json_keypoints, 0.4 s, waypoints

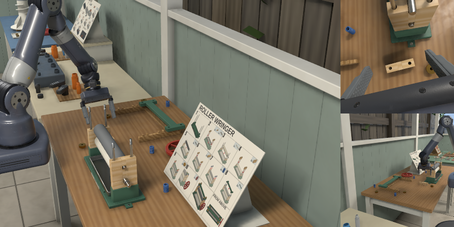R 404 66 130, 6 -50 -86, -99 -14 1, 104. Base. Camera -2 -1599 898, 36 84 -41, 92 -40 -1
{"arm": {"points": [396.2, 125.7, 233.5, 465.1, 74.3, 129.3, 342.0, 57.3, 130.3]}, "base": [0.0, 0.0, 0.000]}

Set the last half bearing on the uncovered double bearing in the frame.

{"arm": {"points": [396.8, 145.0, 198.5, 467.0, 95.2, 94.2, 344.1, 76.5, 94.6]}, "base": [0.1, -0.1, 0.000]}
